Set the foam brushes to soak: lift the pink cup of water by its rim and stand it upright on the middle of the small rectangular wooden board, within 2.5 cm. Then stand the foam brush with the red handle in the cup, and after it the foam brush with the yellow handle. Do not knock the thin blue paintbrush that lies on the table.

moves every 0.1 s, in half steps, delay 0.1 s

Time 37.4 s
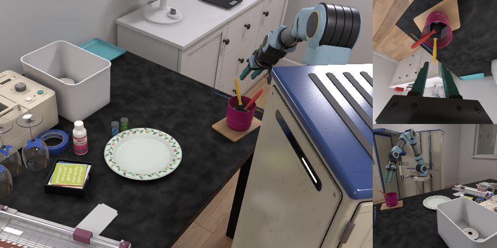C538 R575698583486583553404500474031e591599472

R507456475488500497500
R506476487
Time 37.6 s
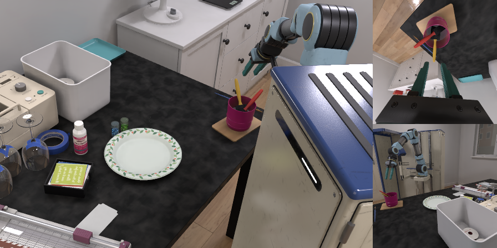C538 R575693580487586550404500474031e589598468

R503490494496500500500
hold
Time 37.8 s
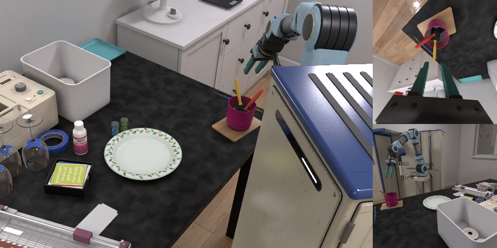C538 R576691579487587548404500474031e588597468

hold
hold
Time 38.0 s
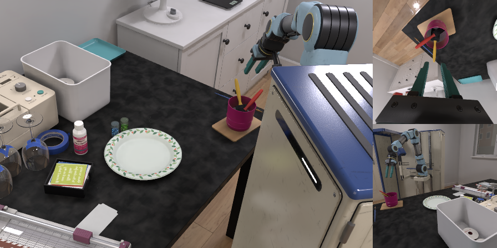C538 R576691579487587548404500474031e588597468

hold
hold
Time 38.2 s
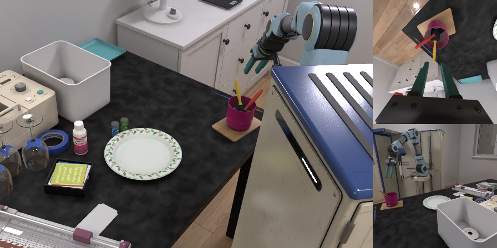C538 R576691579487587548404500474031e588597468

hold
hold
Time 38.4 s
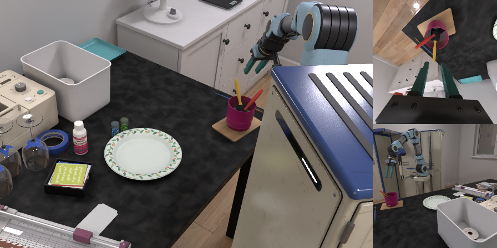C538 R576692579487587548404500474031e588597468

hold
hold
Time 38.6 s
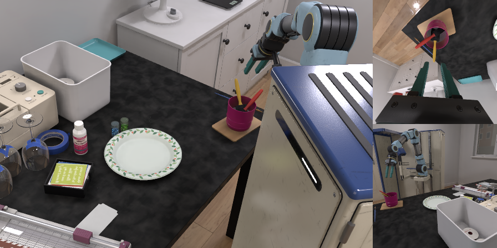C538 R576692579487587548404500474031e588597468

done
